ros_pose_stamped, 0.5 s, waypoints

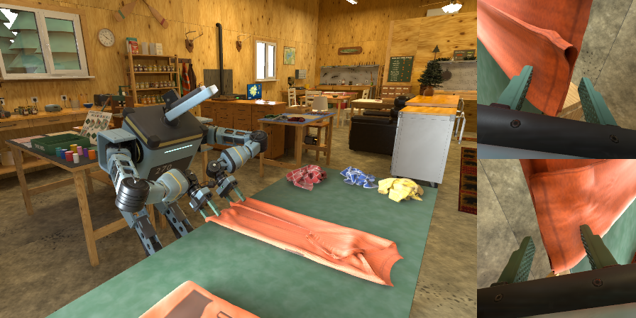R 473 -80 796, 76 1 -65, 65 0 76, 60. L 472 93 795, 76 0 -65, -65 0 -76, 60. Base. Camera 1221 -850 1374, -60 75 -29, 79 62 -2
right_pose: {position: {x: 0.4731, y: -0.0799, z: 0.7961}, orientation: {x: 0.639, y: 0.644, z: 0.301, w: 0.292}}
right_gripper: {position: 0.0596}
left_pose: {position: {x: 0.4719, y: 0.0928, z: 0.7954}, orientation: {x: -0.643, y: 0.642, z: -0.294, w: 0.297}}
left_gripper: {position: 0.0604}
base: {forward: 0.0000, left: 0.0000, turn_left: 0.000}

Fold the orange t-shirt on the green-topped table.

right_pose: {position: {x: 0.4786, y: -0.0801, z: 0.8060}, orientation: {x: 0.638, y: 0.648, z: 0.298, w: 0.290}}
right_gripper: {position: 0.0316}
left_pose: {position: {x: 0.4776, y: 0.0928, z: 0.8058}, orientation: {x: -0.645, y: 0.640, z: -0.291, w: 0.298}}
left_gripper: {position: 0.0304}
base: {forward: 0.0001, left: -0.0001, turn_left: 0.000}
